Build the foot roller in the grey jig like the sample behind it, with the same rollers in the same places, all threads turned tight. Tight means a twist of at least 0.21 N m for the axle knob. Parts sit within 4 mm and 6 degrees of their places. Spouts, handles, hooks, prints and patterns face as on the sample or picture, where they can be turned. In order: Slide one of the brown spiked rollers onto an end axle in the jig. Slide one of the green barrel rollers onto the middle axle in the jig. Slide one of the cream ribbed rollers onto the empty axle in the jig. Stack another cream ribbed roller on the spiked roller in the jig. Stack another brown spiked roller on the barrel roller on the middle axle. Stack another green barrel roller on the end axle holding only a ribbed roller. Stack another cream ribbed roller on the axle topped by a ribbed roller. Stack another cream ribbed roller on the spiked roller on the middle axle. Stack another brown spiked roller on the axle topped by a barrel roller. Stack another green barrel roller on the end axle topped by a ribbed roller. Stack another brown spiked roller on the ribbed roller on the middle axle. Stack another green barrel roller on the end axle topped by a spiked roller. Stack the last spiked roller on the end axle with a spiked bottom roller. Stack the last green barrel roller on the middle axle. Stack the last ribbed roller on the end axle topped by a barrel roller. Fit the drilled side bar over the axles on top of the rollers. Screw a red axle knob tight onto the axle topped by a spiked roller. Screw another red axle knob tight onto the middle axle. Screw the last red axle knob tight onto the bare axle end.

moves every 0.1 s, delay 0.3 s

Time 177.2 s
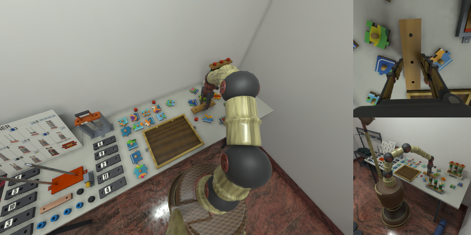C557 R556686409500600501547501412051e549563320 E491556

R539463491
R539463491
R539464491
R538463491
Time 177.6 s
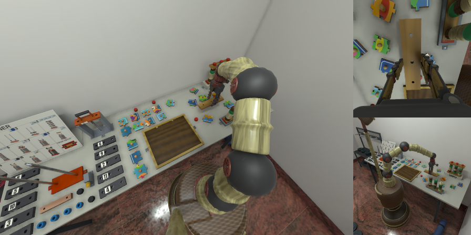C557 R569670406500600501547501412051e553556313 E491556

R538464490
R535467491500501499500
R530472492
R521479495
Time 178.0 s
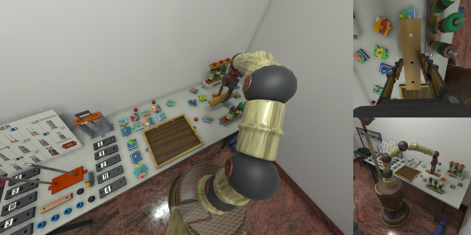C557 R585655402500600501547501412051e558551308 E491556

R512486496
R506492498
R503494498500500500500
Re502507504
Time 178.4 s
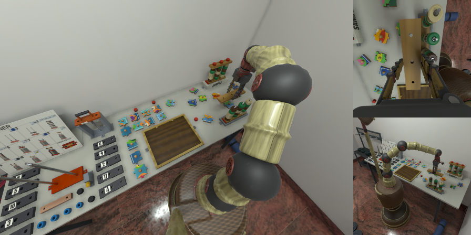C557 R597645400500600501546501411051e562548305 E491556

hold
hold
hold
hold
